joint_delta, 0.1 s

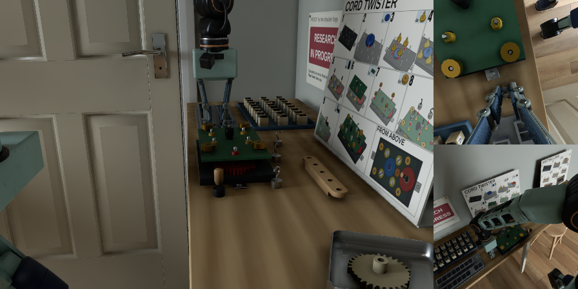R joints -37 31 -9 99 7 50 115, 463 260 22, 0 1 -100, -100 0 0, 17. Torso joints 283. Base. Camera 401 -610 261, 7 95 -30, 100 -8 -2

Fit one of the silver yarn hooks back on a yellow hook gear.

R500498500499500503500483
